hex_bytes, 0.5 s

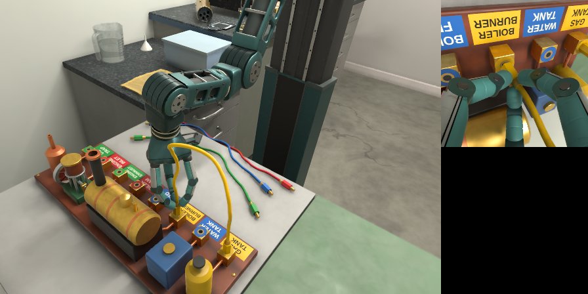R -73 491 445, 16 89 -42, 32 -46 -83, 10, tips 0 -12 153, 12 7 153, -12 7 153. Base. Camera 581, 3 61 80, 100 -5 0

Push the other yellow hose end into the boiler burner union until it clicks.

7F27D1829800800800C3980095C6F06206E864C9F26ED658800800800
